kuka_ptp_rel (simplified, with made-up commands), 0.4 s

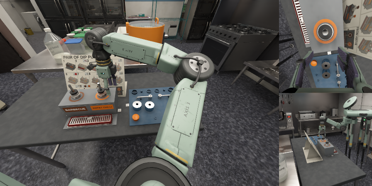R joints 15 112 -76 102 -66 98 -12, 580 302 979, 1 1 -100, 97 23 1, 72. Torso joints 600. Base. Camera 234 25 1334, 69 22 -69, 30 -95 0

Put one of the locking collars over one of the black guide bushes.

PTP_REL {A1 14.13, A2 -3.34, A3 -1.96, A4 9.31, A5 -2.96, A6 -3.90, A7 7.25}
